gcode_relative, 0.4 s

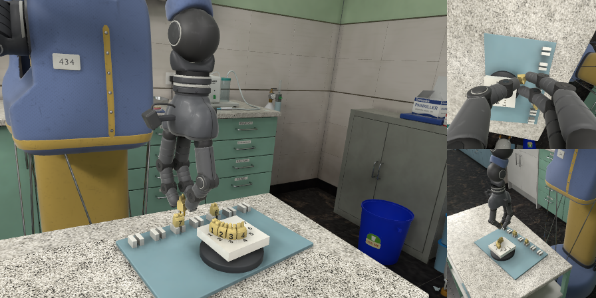R 650 95 972, 0 -1 -100, -98 -21 0, 2, tips 0 -14 176, 15 16 179, -15 4 175. Base. Camera 1118 -104 1201, -84 48 -27, 48 88 6

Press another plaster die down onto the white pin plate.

G91 G1 X56.7 Y77.0 Z-0.3 A-1.2 B1.9 C14.7 S0.0
M100 (base) 0.0 -0.1 -0.1
